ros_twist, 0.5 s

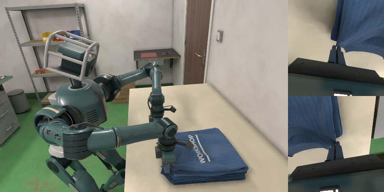R 531 -149 868, 0 0 -100, 39 -92 0, 2. L 434 61 868, 1 1 -100, 38 -92 -1, 3. Base. Camera 654 -660 1467, -33 83 -44, 94 35 -6

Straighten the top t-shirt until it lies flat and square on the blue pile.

right_twist: {linear: {x: 0.000, y: -0.003, z: 0.000}, angular: {x: 0.00, y: 0.00, z: 0.00}}
right_gripper: {position: 0.017}
left_twist: {linear: {x: -0.002, y: 0.002, z: -0.001}, angular: {x: 0.00, y: 0.00, z: 0.00}}
left_gripper: {position: 0.014}
cmd_vel: {linear: {x: 0.000, y: 0.000}, angular: {z: 0.000}}
